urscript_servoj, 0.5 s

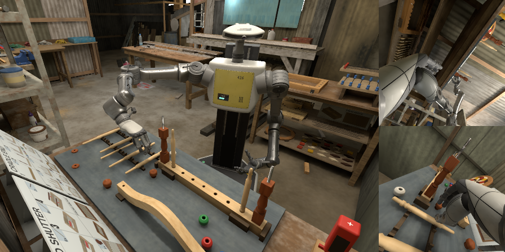R joints 60 75 -58 99 128 -46 -50, 650 -278 854, 10 28 -95, 34 89 30, 27, tips 15 29 134, 26 72 136, 7 73 136, -11 43 71. L joints -39 10 -5 101 143 -62 18, 259 138 635, 32 -56 77, -84 22 50, 104, tips 9 10 133, 25 -112 135, 6 -113 135, -11 -113 131. Torso joints 571. Base. Camera 1268 164 1395, -82 -30 -49, -36 93 2
servoj([1.0522, 1.3169, -1.0100, 1.7245, 2.2406, -0.8031, -0.8739]) # right
rq_move(188) # right
set_thumb([0.015, 0.029, 0.134]) # right
set_index([0.026, 0.072, 0.136]) # right
set_middle([0.007, 0.073, 0.136]) # right
set_ring([-0.011, 0.043, 0.071]) # right
servoj([-0.6894, 0.1728, -0.0937, 1.7581, 2.4923, -1.0765, 0.3061]) # left
rq_move(0) # left
set_thumb([0.009, 0.010, 0.133]) # left
set_index([0.025, -0.112, 0.135]) # left
set_middle([0.006, -0.113, 0.135]) # left
set_ring([-0.011, -0.113, 0.131]) # left
set_torso([0.571])
set_base([0.000, 0.000, 0.0000])

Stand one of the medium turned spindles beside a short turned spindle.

servoj([1.0363, 1.3159, -1.0126, 1.7395, 2.2321, -0.7859, -0.8759]) # right
set_thumb([0.015, 0.030, 0.134]) # right
set_index([0.026, 0.073, 0.135]) # right
servoj([-0.6888, 0.1725, -0.0936, 1.7573, 2.4922, -1.0768, 0.3061]) # left
set_base([0.000, 0.000, -0.0003])
